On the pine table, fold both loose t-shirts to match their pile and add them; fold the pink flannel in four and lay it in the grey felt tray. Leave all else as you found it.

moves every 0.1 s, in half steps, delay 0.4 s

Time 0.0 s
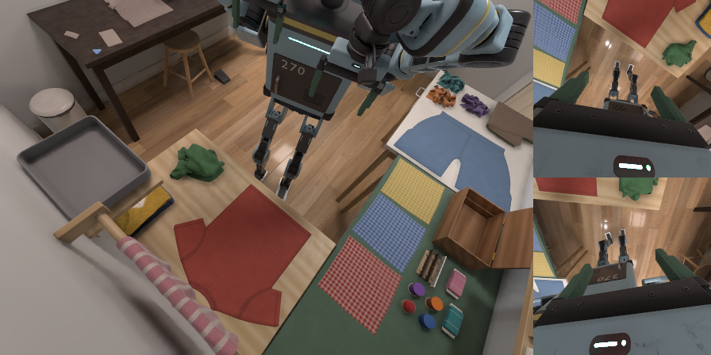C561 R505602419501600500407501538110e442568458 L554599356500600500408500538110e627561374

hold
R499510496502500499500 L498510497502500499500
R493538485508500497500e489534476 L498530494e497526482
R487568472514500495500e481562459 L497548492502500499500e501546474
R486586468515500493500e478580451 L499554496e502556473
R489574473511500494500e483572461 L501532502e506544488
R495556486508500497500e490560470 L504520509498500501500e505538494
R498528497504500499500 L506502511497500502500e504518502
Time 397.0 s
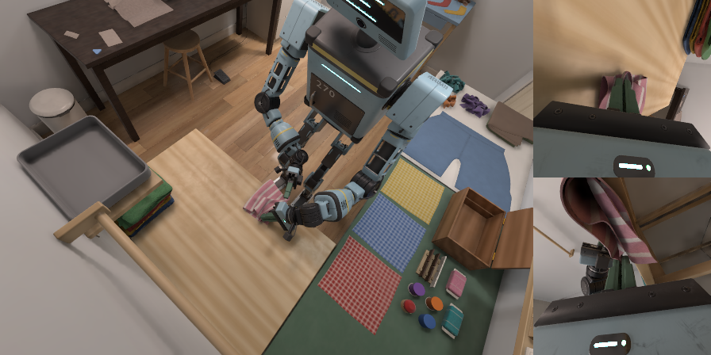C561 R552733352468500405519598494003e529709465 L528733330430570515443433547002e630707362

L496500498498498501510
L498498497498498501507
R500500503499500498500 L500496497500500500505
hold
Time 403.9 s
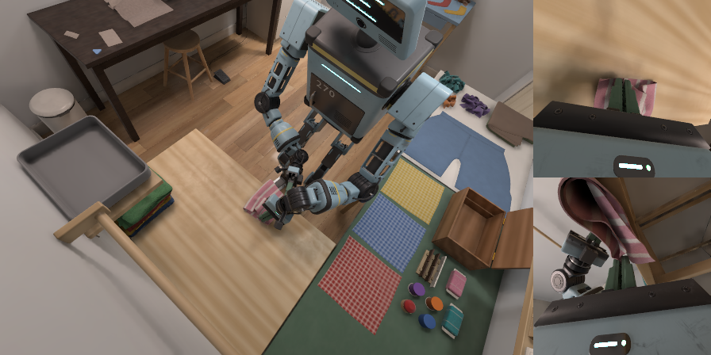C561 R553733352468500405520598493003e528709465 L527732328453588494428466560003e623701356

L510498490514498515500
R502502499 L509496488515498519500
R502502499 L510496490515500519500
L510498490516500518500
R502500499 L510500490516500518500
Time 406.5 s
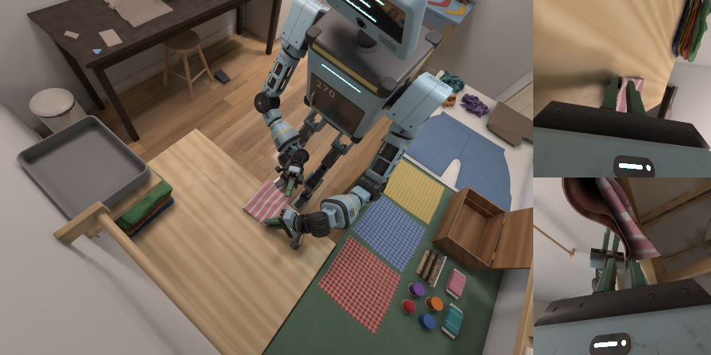C561 R553731352468500405520598493022e528709465 L532730323425564518448427544016e635706359

R509504528500500500503 L524490482
R509502528497500492500 L528486481499500498500
R509504528493502485500 L531484481498500497500
R508504527489502476500 L532484483496500495500
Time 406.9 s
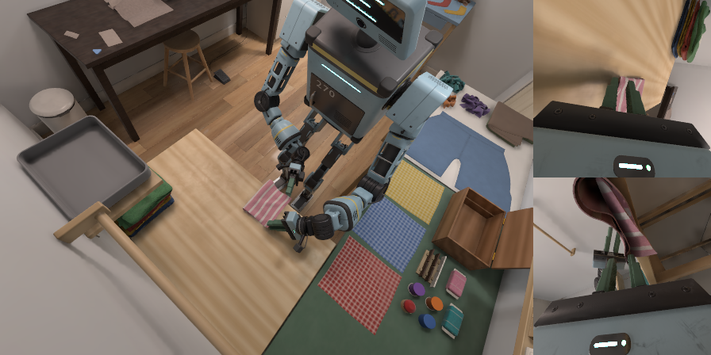C561 R555732357468500405520598494022e528710469 L535729320425564518448427544016e637705357

R507504522486500468500 L533484487495500494500
R503504520486500465500e500502513 L532486489495500494500
R505504519486502465503e500502510 L530486493495500494500
R503504518485502464500 L528486494495500494500
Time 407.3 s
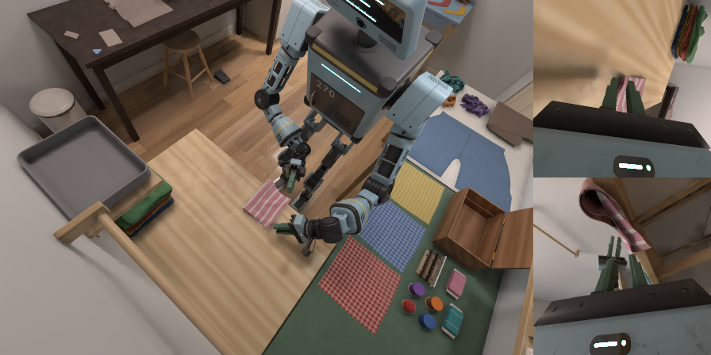C561 R557732363468500405531595489025e529711474 L542725316427566516446429545016e641704355

R504504515483500465500 L526486495495500494500
R501504514485500467500 L525486496496500495500
R500504513486502465500 L522488499496500495500
R498504511486502465500 L520490500496500495500
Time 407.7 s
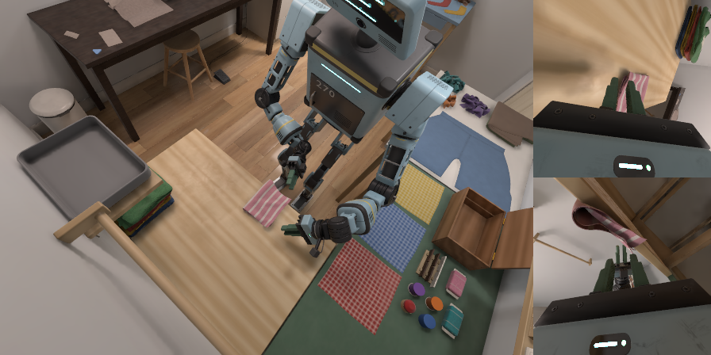C561 R557733367467498406554582480028e529712477 L549722315430570514443433547016e646703353

R498504511485500464503 L520490500496500495500
R497506510483500465500 L520490503498500497500
R496504508483500468500 L516490505498500497500
R498506507483498468500 L515490506
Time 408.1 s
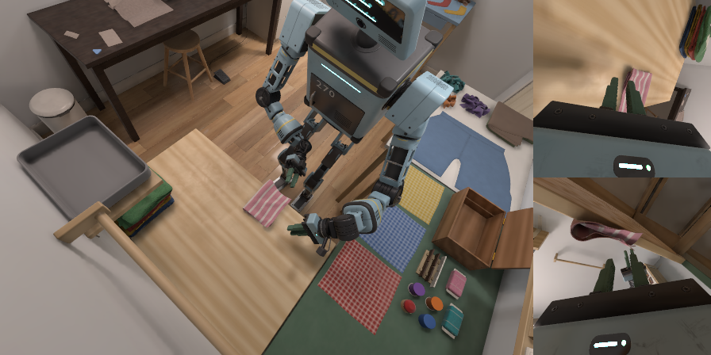C561 R557734370466497406573562471028e530712479 L553720314433573511440437549016e650702352

R496506508483498468500 L514492505498500497500
R498504504490498480500 L508496504
hold
L500500500
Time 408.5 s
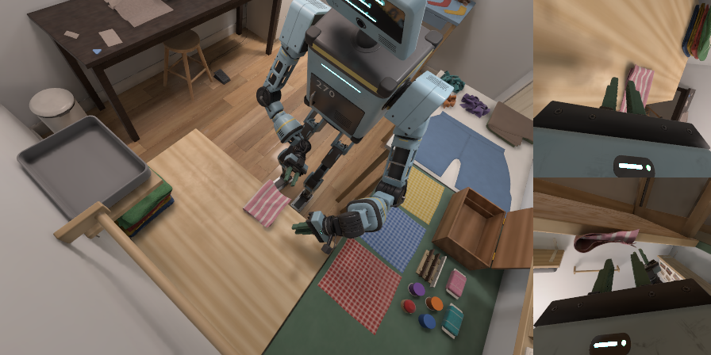C561 R557735372465494406586537466031e531713481 L557717315434575510439439550016e653701352

R500500500
R500500500498500497503 L500498500
R498502504492500486500 L507496502
R496506505485498474500 L512492506499500498500
R495508506481498469500e498498494 L514492509
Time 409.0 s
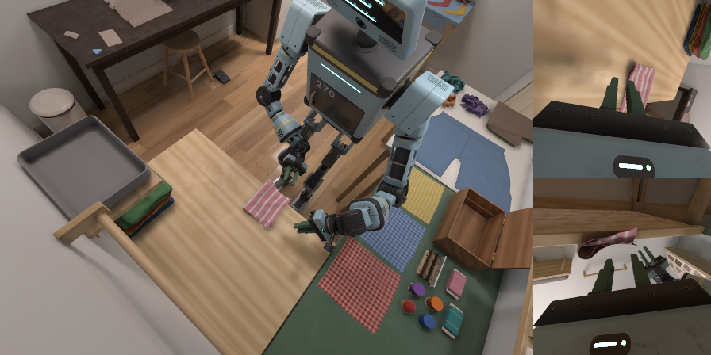C561 R557736373465493406589528465031e531713481 L558717316435575509438440551016e654701352

R496506505480498467503e498498491 L514492509499500498500
R496506505482498466500 L516492508498500497500
R495508506482498466500 L516494508
R496508505480498467500 L514492509
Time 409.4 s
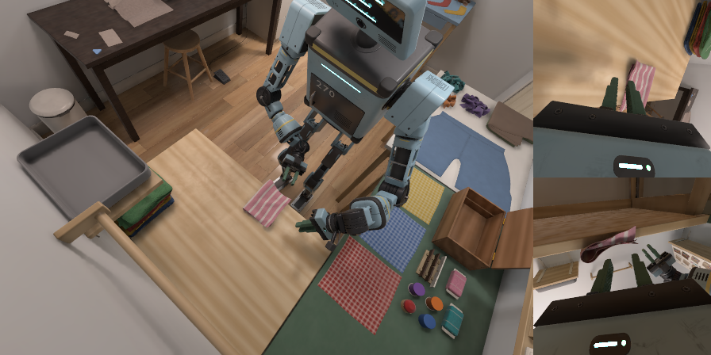C561 R556737374465490407593510464034e531713481 L560715317436576509438441551016e656701352

R497506502480498467500 L514492512499502498500
R497506502483498468500 L517492512498500497500
R497506502483498468504 L517492512
R497506502480496467500 L517492512499500498500
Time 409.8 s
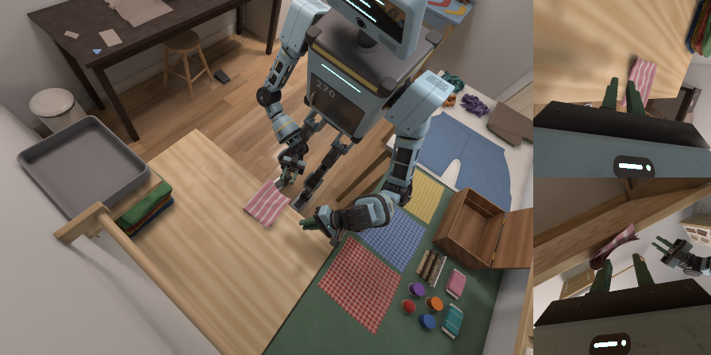C561 R555738375463486408592481466037e532713480 L564714319437577508437443552016e659701352

R497506502480496467503 L517492512499502498500
R496506501480494467500 L518492514498500497500
R497506500481490469500 L518492514
R497504500481490469500 L518492514499500498500
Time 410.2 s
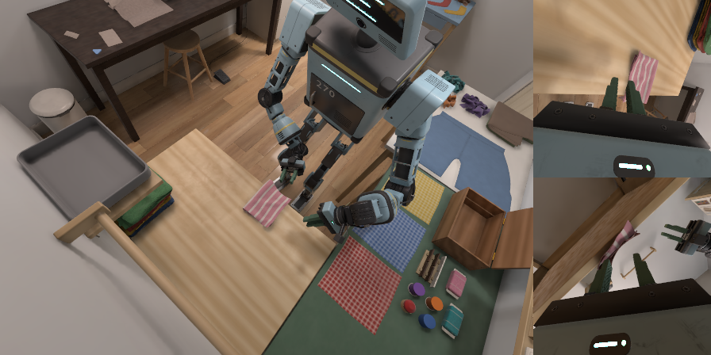C561 R554739375462483409585455473041e533713479 L567712322438578507436444553016e663700353

R496506498480490470500 L518492514
R496504495479490469503 L515492513499500498500
R495504496481490469500 L515494513
R495504496481490469500 L515492513498500497500
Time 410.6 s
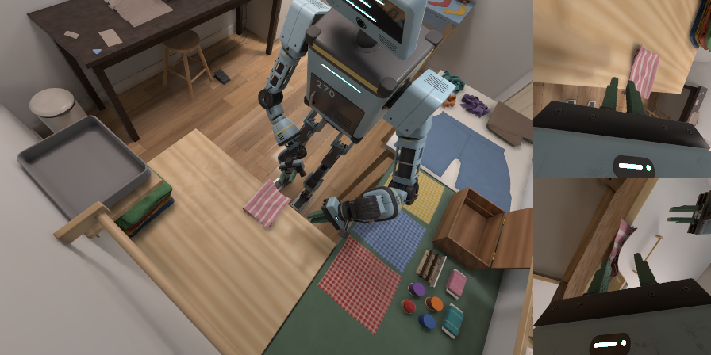C561 R554741375462479410573433485042e533713478 L571710325439579506435446553016e666700354

R495506496480492470500 L517492512
R495506494480492470500 L516494511
R495504494480490470503 L514494512499502498500
R494504495479490469500 L514492512
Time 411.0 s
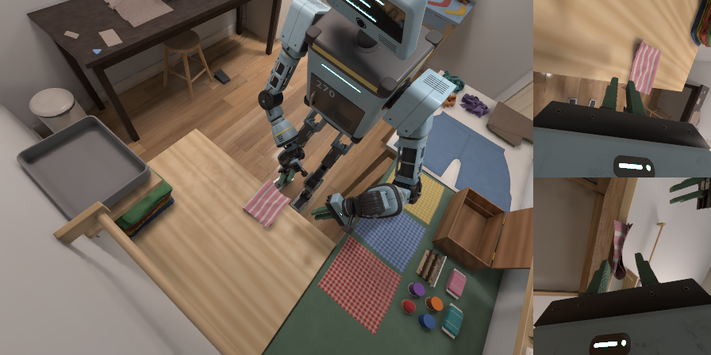C561 R553741375464474410555417502045e533713475 L574709328440580505434448554016e670699355

R494504495480490467500 L515492513499500498500
R492504493481490469500 L515494513
R494504495481492472500 L514494512499500498500
R496504498489494483500 L510496507
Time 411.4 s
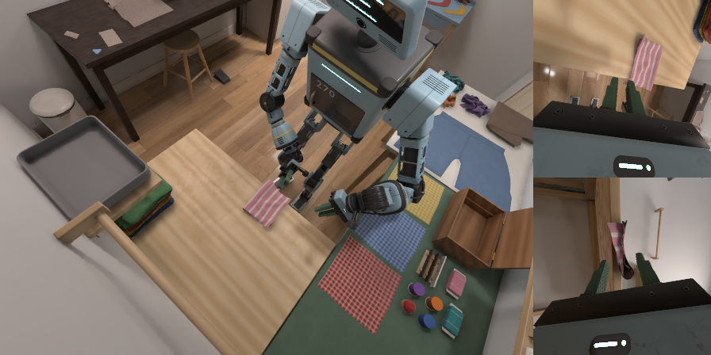C561 R551743374464469412534408519048e535713471 L578707330441581504434449555016e673699356

R499502498497498492503
hold
hold
R500500500
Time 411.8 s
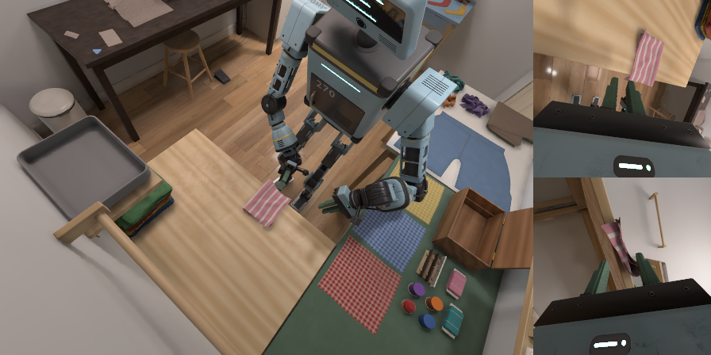C561 R550743372463466414514406531048e537712468 L581706333442581504433450555016e675698357

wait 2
R498496494498500501500
R496492485498500501505
R493490478497500502500
R491490474497500502507
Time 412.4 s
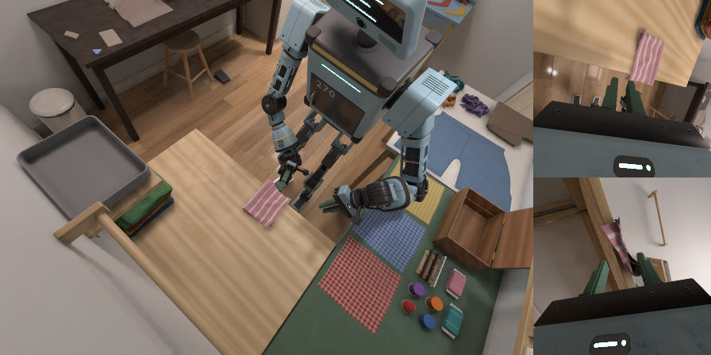C561 R550743372462466414513406531051e537712468 L581706333442581504433450555016e675698357

R492488473e495492474
R493488475498500501500e495492476
R493488478
R494490482
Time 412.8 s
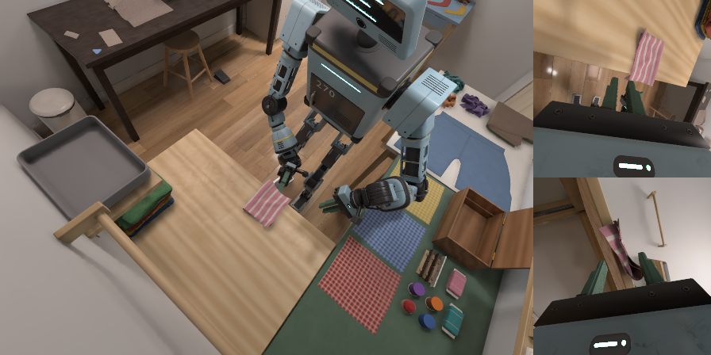C561 R549741368463463415515407533058e538712465 L581706333442581504433450555016e675698357

R493490485
R495490486500500500493
R497490490502500499500
R498492494503500498490
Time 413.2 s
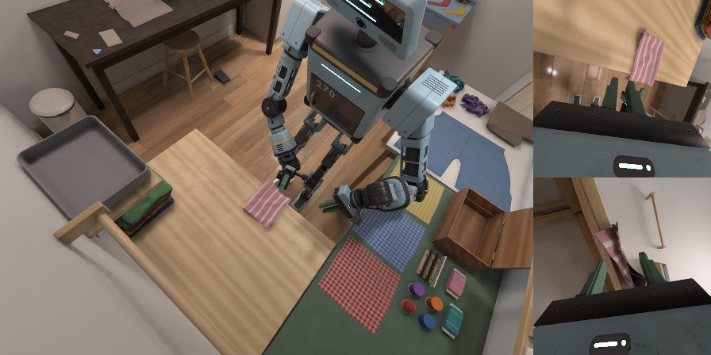C561 R548739363463463415515407534058e537710461 L581706333442581504433450555016e675698357

R498492497503500498500
R499494498504500499500
R499496498
hold
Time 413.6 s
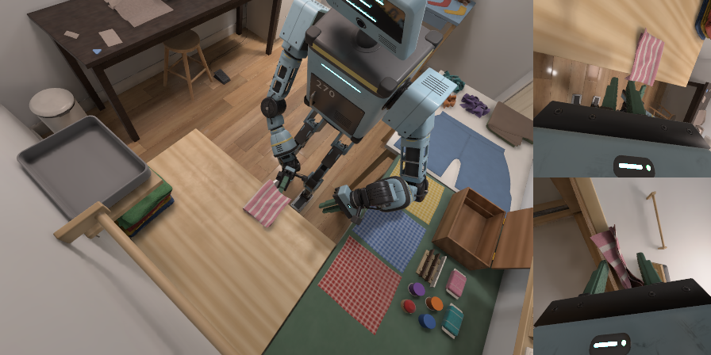C561 R547737361463464415514407533046e536710461 L581706333442581504433450555016e675698357

R500500500
hold
hold
hold
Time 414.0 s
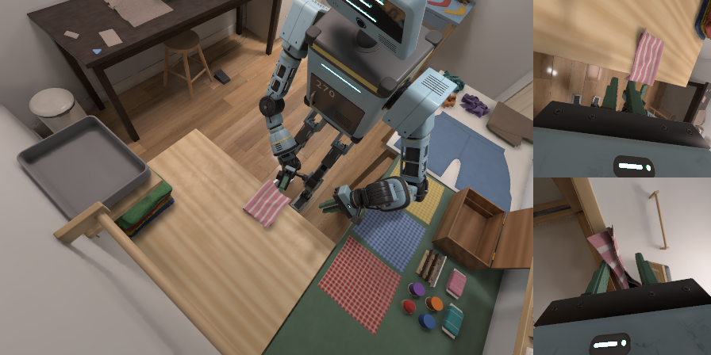C561 R546736361462466414514406531046e534710462 L581706333442581504433450555016e675698357

R499498498503500498495
R498494497505500496490
R498494497508500497500
R496494495509500496495
R496496495511500494500
R496498495514500495495
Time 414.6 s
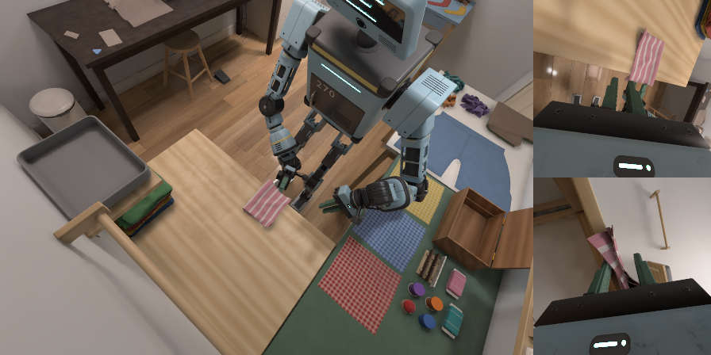C561 R546736360462468413513405529036e533710462 L581706333442581504433450555016e675698357

R499500496515500493500
R499498496515500493494
R499498496511498494500
R498498497509498496500
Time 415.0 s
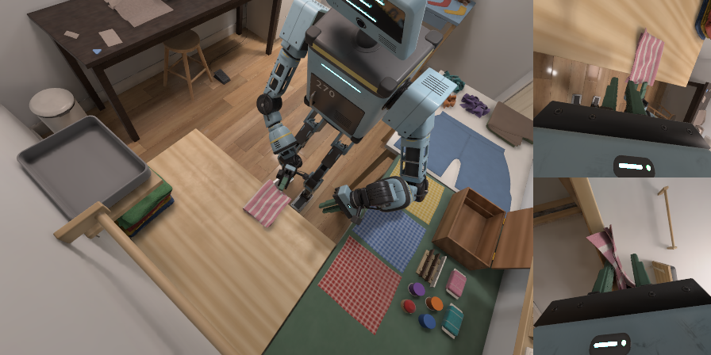C561 R546735359461477411509403521026e531710465 L581706333442581504433450555016e675698357

hold
hold
hold
R502502499500500500494
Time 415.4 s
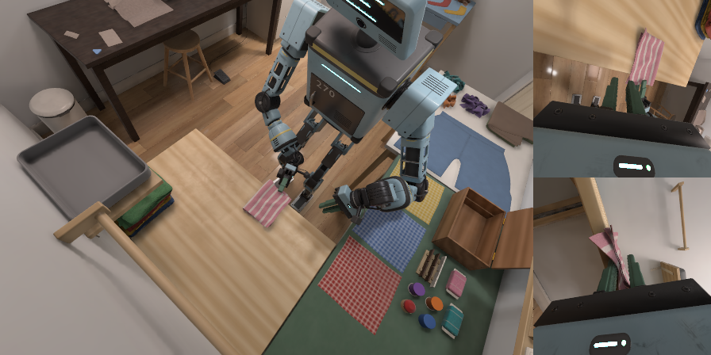C561 R545734359461487409505401512020e529710468 L581706333442581504433450555016e675698357

R500504497500500500489
R499504498
R498504497500500500495
R499504498
R499504498
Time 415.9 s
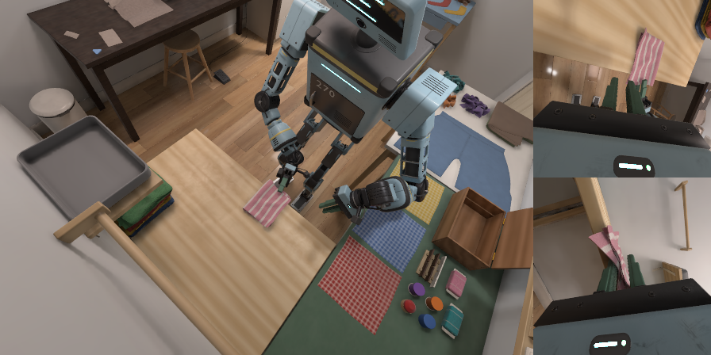C561 R545735358461488409505401511008e529710468 L581706333442581504433450555016e675698357

hold
hold
hold
hold
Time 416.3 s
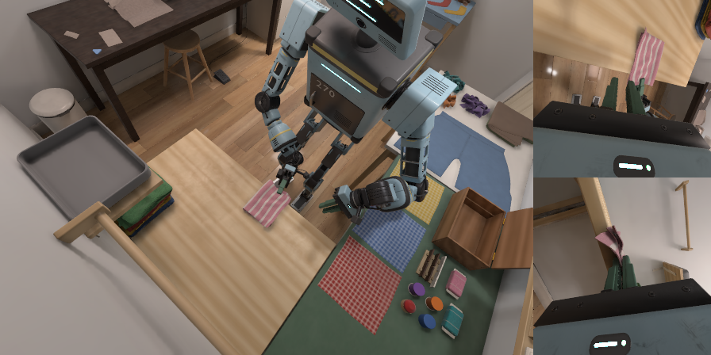C561 R545736358461488409505401511004e529710467 L581706333442581504433450555016e675698357

hold
R499488498508500494500
R498474497516500491500
R495462496520500487500
R494456495522500483500
R495454494525500481500
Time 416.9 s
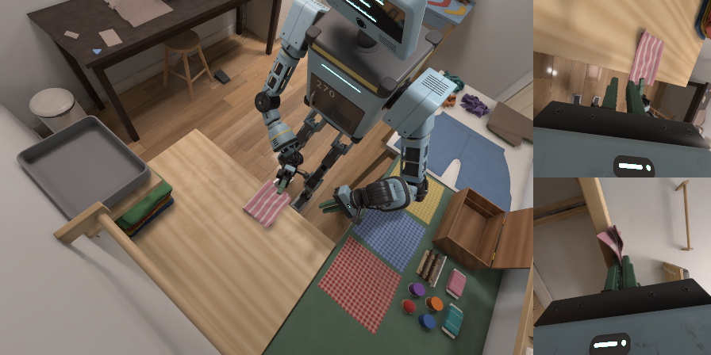C561 R545735358460491409503400509004e528710468 L581706333442581504433450555016e675698357

R495454494528500481500
R493454490527500479500e477488483
R489454486526500478500
R485454481526500478500
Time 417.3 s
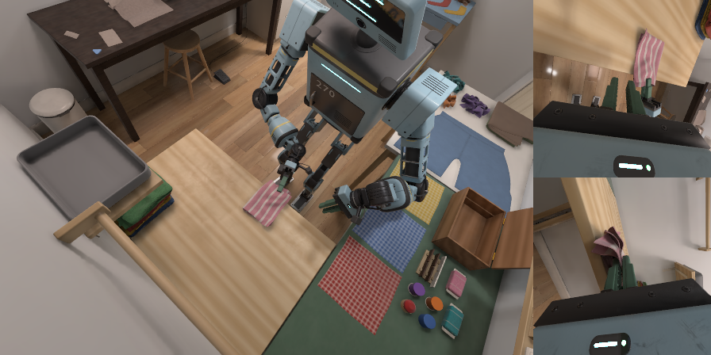C561 R544726357460511409491401492004e525710472 L581706333442581504433450555016e675698357

R483454478526498478500
R482458476526498478500
R479462476526500478500
R477468473525500481500
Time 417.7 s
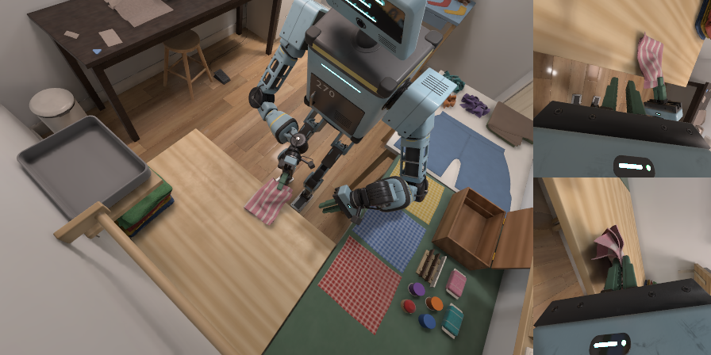C561 R541716354464535414476407472004e520706466 L581706333442581504433450555016e675698357

R474472469525500481500
R473474468523500480500
R473476468521500481500
R475476471519500483500
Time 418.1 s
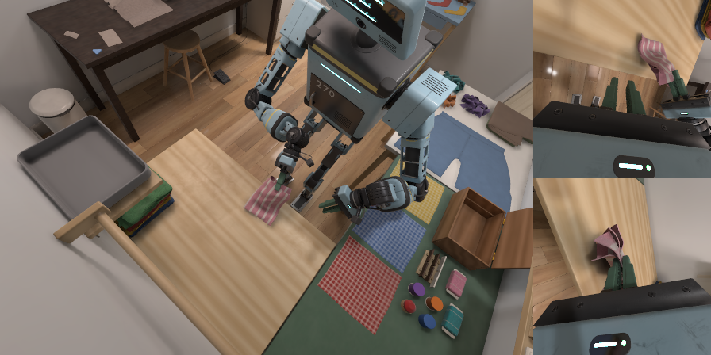C561 R537708348471556422463419455004e516700455 L581706333442581504433450555016e675698357

R480472477516502485500
R480464490513506488500
R480458503510508490500
R474454512510510493500
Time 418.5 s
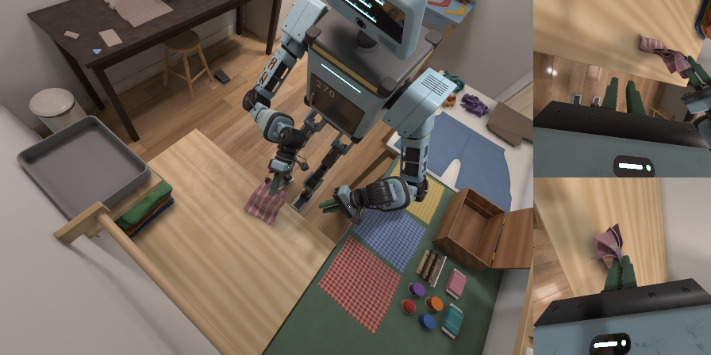C561 R531703342480571432453433443004e514693444 L581706333442581504433450555016e675698357

R471452517508510494500
R472458516506510495500
R477468513505508496500
R488482507
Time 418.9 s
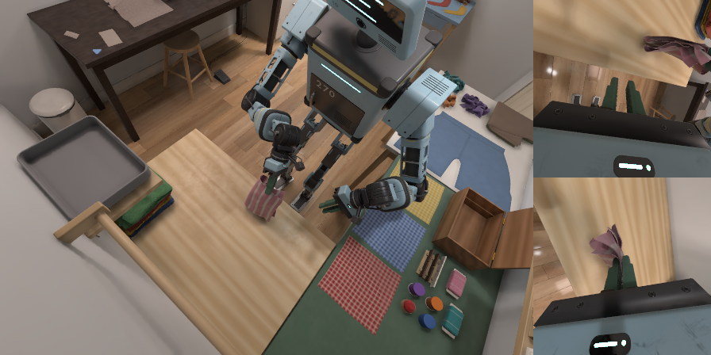C561 R527694341482578440445442440004e513687438 L581706333442581504433450555016e675698357

hold
R498500501
hold
hold
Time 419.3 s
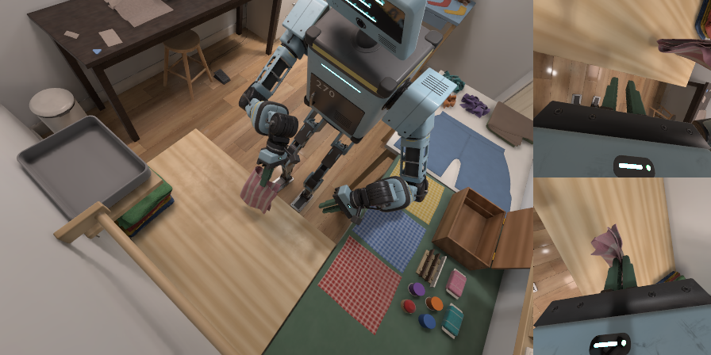C561 R522687344482580443440445441004e511684437 L581706333442581504433450555016e675698357

hold
hold
hold
hold
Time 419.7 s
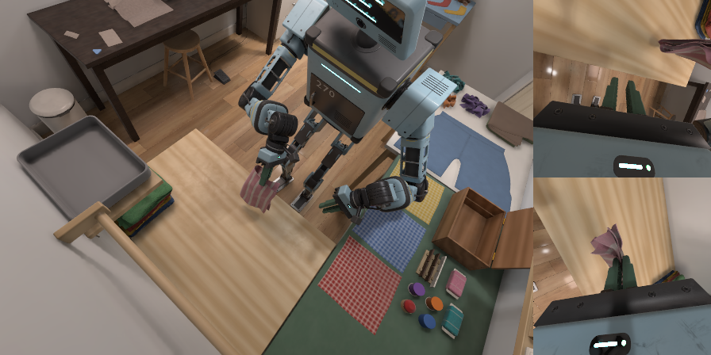C561 R522687344481580443440445441004e510684437 L581706333442581504433450555016e675698357

hold
hold
hold
hold
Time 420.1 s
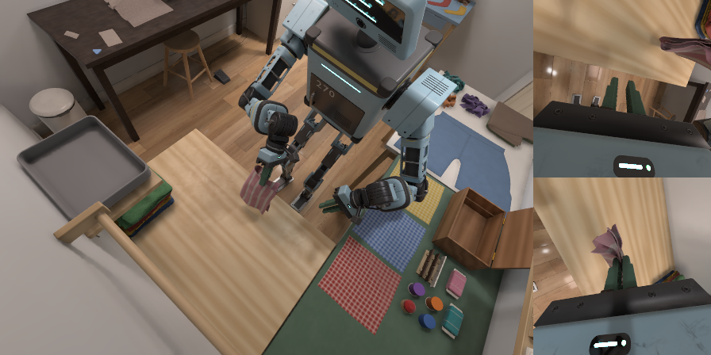C561 R522687344481580443440445441004e510684437 L581706333442581504433450555016e675698357

hold
hold
hold
hold
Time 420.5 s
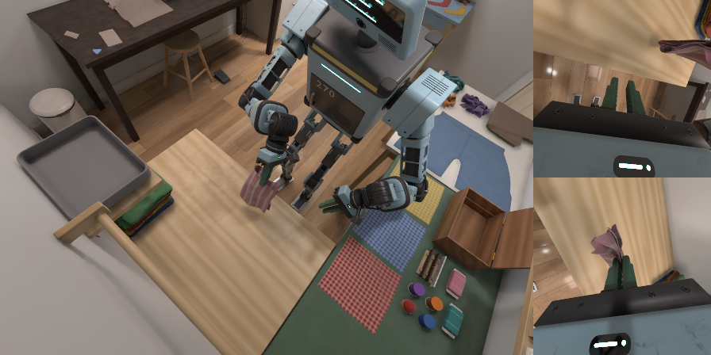C561 R522687344481580443440445441004e510684437 L581706333442581504433450555016e675698357

hold
R500498503502500499500
R495488514500502497500
R488478527500506497500
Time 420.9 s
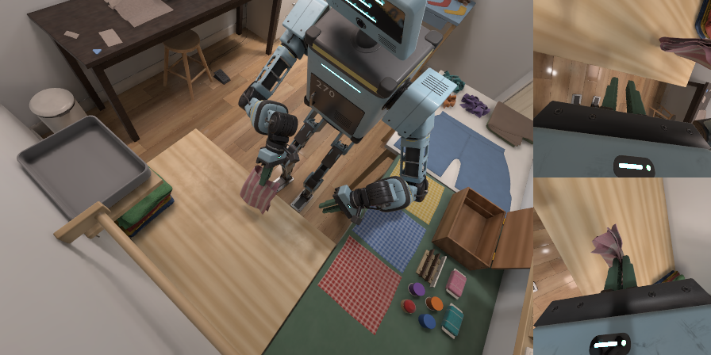C561 R522687344481580443440445441004e510684437 L581706333442581504433450555016e675698357

R482470539502508499500
R477462545502508499500
R474456552502510499500
R474452558503512498500
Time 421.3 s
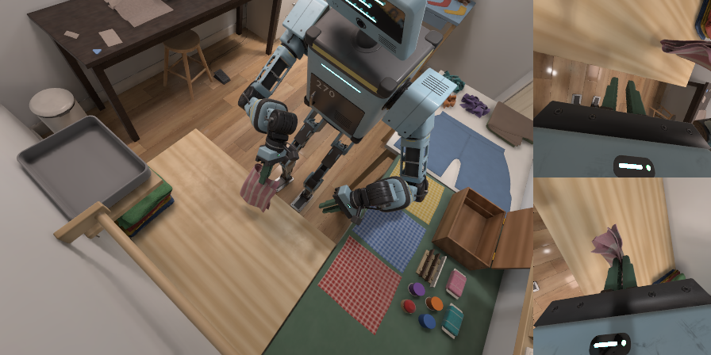C561 R520685347481581444439446442004e509684438 L581706333442581504433450555016e675698357

R470450563503512498500e453468521
R468446567502514496500e430446533
R466442571502514496500e423434538
R466442571503514498500e429430542
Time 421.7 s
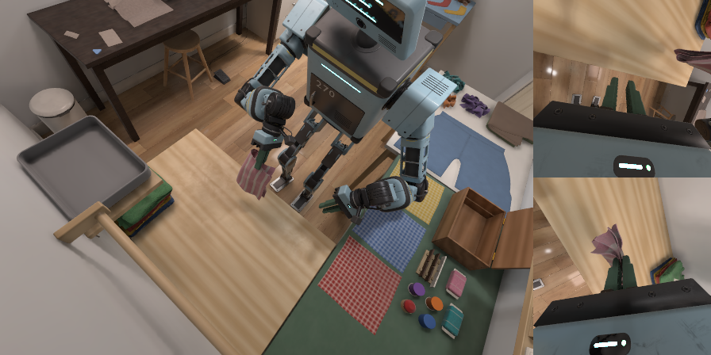C561 R515675358478582446434447447004e505682440 L581706333442581504433450555016e675698357

R466442571503514498500e431422548
R466442571502514496500e434416555
R468444570504514495500e444418558
R469446569502514496500e455424557
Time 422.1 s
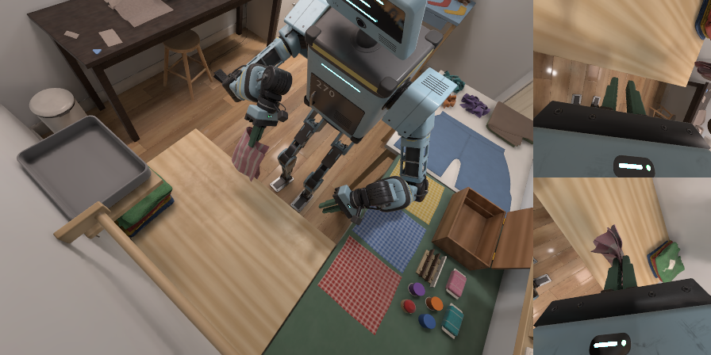C561 R508663373474582450428449453004e490669448 L581706333442581504433450555016e675698357

R470448563503512498500e464430555
R472454559503512498500e471438555
R474456552502510499500e478438557
R478462544500508497500e484440558
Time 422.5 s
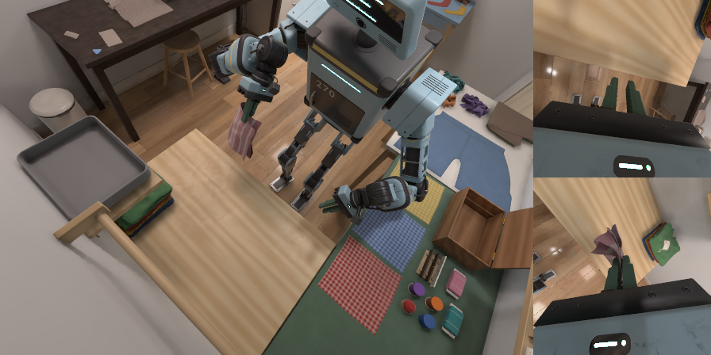C561 R500651388471583453423451460004e477652460 L581706333442581504433450555016e675698357

R482468536500508497500e488446550
R486478528502506499500e493458538
R492488516502502499500e497478522
Re500490507
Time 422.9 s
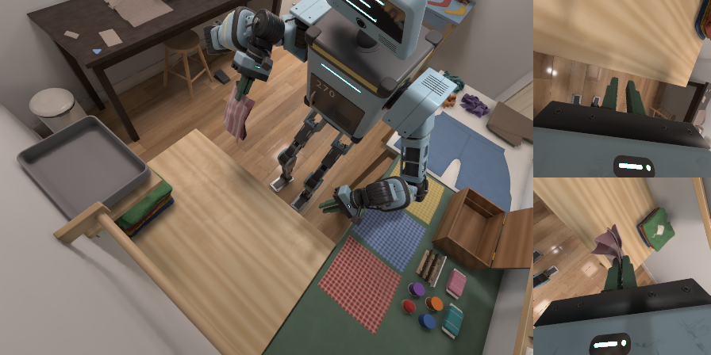C561 R495641399469584456419452466004e472639472 L581706333442581504433450555016e675698357

hold
hold
hold
hold
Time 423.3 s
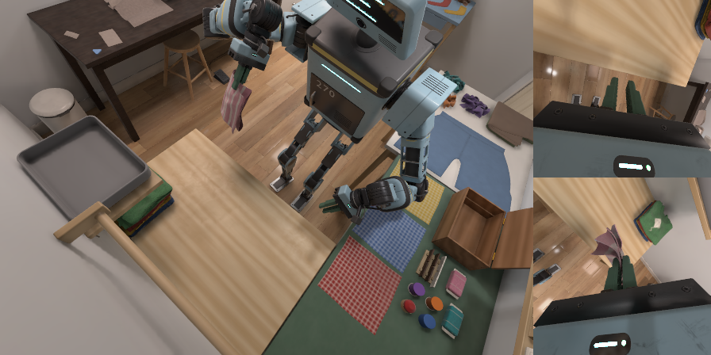C561 R493638403468585458418453467004e471633478 L581706333442581504433450555016e675698357

R501488502498502501500e503496498 L499490498e507484492
R502468503e508482497 L496470498498500501500e517454482
R504450502498500501500e513466500 L498452497497500502500e523426477
R503448500498500501500e516460505 L499448498e524418479
R500454500e519462508 L500454500e522420483
R499472498e518470511 L501470502e520430493
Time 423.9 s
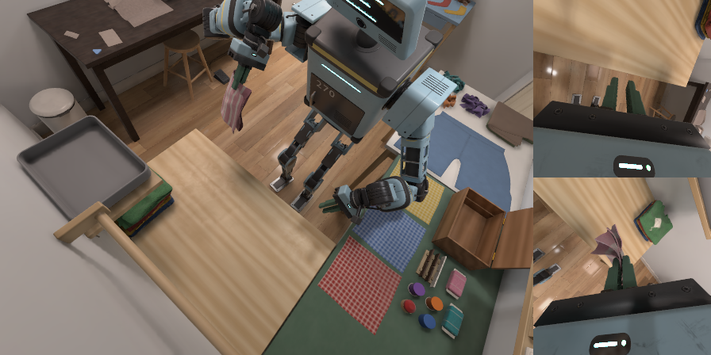C561 R493636403468584457418452468004e472632477 L580704333442581504433450555016e677694355

R496496495503500498500e513492508 L502492503503500498500e518452494
R496510495e504508499 L504508502e512476493
hold
hold
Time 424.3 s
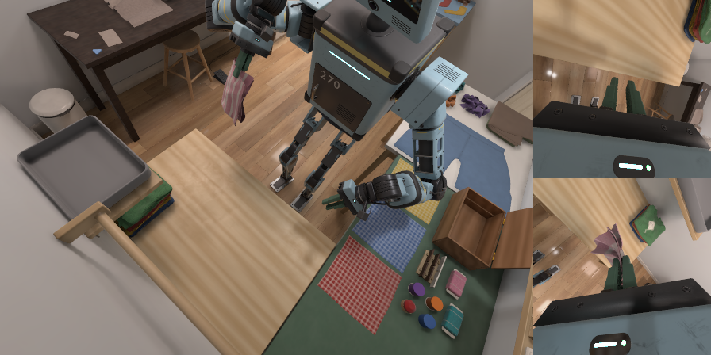C561 R493625403467584457418452469004e475623479 L580693332441581502434450556016e681677351

hold
hold
hold
B501499502
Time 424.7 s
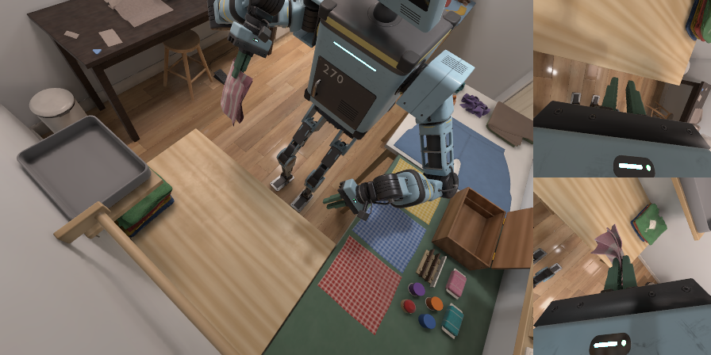C561 R493627402468585458418453468004e476624478 L581694333442581504433450555016e683674350

B505495507
R498500501 B511489514
L496500501 B518483523
B524478530
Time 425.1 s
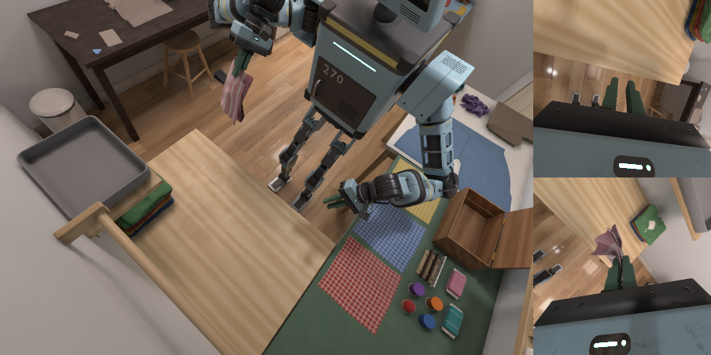C561 R493626402468585458418453468004e476624478 L581694333442581504433450555016e683674350

B528474537
B532471542
B535468545
B537466547
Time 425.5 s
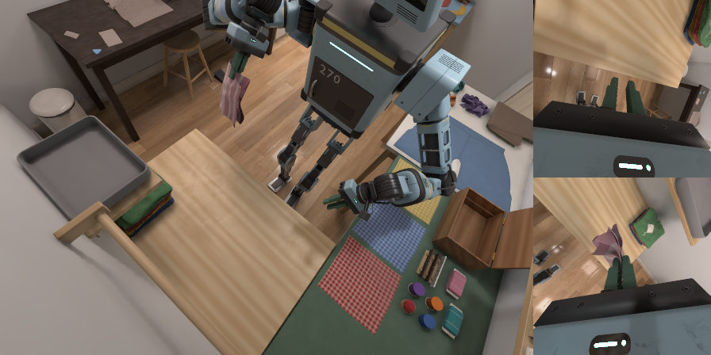C561 R488626397470585456420453464004e465624469 L579694331442581501431450552016e680674355

B537466548
B537467548
B535468546
B532470542
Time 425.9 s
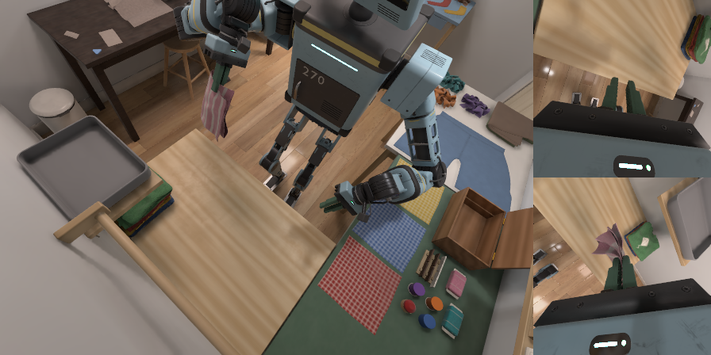C561 R477626380476585453425453454004e444624449 L576694327442581493425450543016e672674364

B528474537
B524478531
B518483524
B512489516
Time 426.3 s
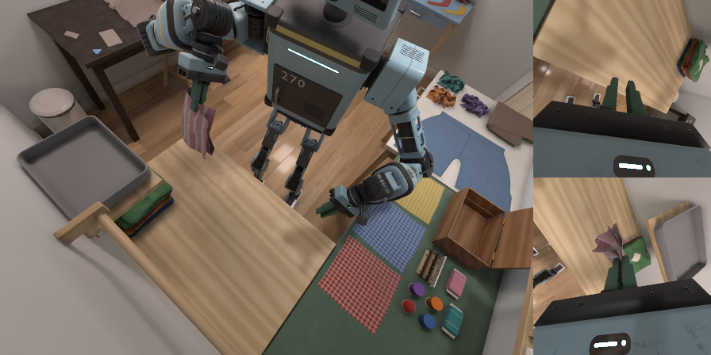C561 R467626360483585450432453444004e425624424 L572694322444581485419450531016e663674372

B506495508
hold
hold
hold
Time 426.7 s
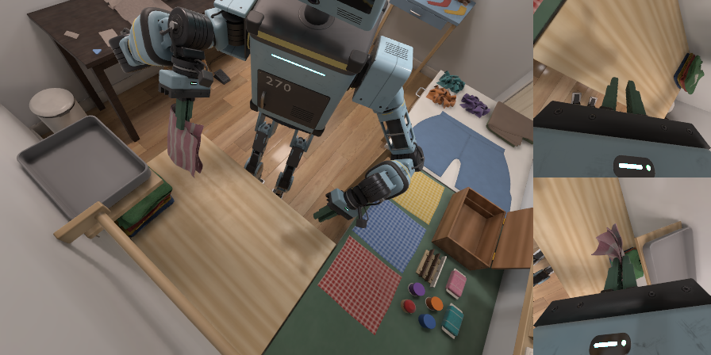C561 R462626348487585449437453438004e417624410 L570694318445581480417450524016e657674375

hold
hold
hold
hold
